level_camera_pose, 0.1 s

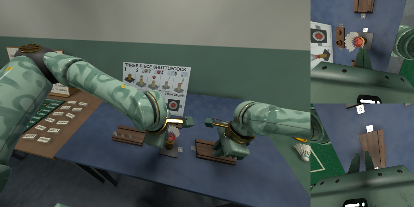R 243 412 182, -9 100 2, 20 0 98, 16. L 38 351 211, 28 93 25, -30 33 -89, 0. Base. Camera 1354, 0 66 75, 100 0 0
R561603296491600502520500598016 L510588303528593525470533411000 B500500500

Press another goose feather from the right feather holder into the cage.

R562604297494600501520500598016 L510588303529593523469532410000
